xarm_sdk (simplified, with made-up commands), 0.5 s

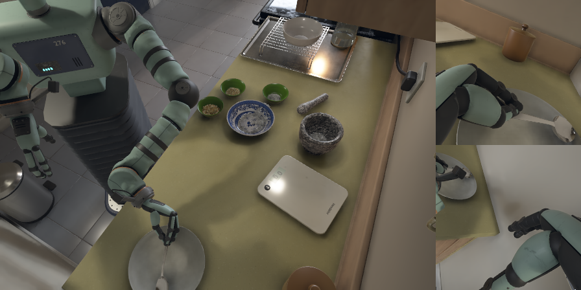R 467 19 235, 0 0 -100, 100 0 0, 81, tips 13 -10 103, 18 89 104, 3 90 105. L 676 245 63, 90 -10 -43, -10 -99 2, 0, tips 12 -40 102, 19 -40 104, 1 -44 106. Camera 919 364 771, -58 9 -81, 21 98 -5
right.set_servo_cartesian([467.0, 19.0, 235.2, -179.9, 0.1, 90.1])
right.set_gripper_position(850)
right.move_thumb(12.6, -10.3, 103.3)
right.move_index(17.8, 89.0, 104.3)
right.move_middle(3.4, 89.6, 105.3)
left.set_servo_cartesian([675.9, 245.1, 63.3, 177.3, -64.7, -3.2])
left.set_gripper_position(0)
left.move_thumb(11.9, -40.1, 101.9)
left.move_index(18.5, -40.3, 104.5)
left.move_middle(0.7, -43.9, 106.0)

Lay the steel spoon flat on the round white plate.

right.set_servo_cartesian([467.0, 19.1, 235.2, -179.8, 0.1, 90.1])
left.set_servo_cartesian([675.1, 244.9, 32.0, 179.4, -66.5, -5.6])
left.move_thumb(15.5, -56.6, 93.3)
left.move_index(15.9, -27.4, 97.9)
left.move_middle(4.2, -34.9, 101.2)
